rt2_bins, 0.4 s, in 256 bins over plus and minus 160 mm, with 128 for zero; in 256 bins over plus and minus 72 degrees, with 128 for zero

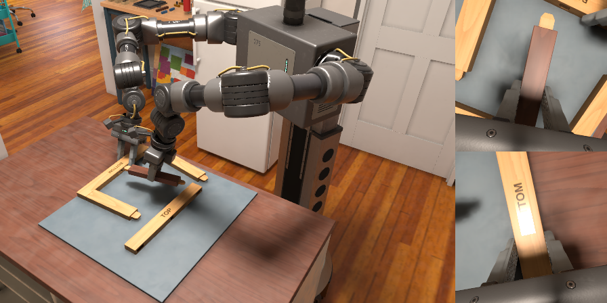R 573 -182 885, 32 16 -93, 43 -90 0, 38. L 552 -7 936, 16 -24 -96, -83 -56 0, 29. Base. Camera 928 865 1690, -48 -65 -58, -81 58 2

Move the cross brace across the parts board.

0 128 128 128 128 128 128 191 133 107 107 128 128 116 255 128 128 128
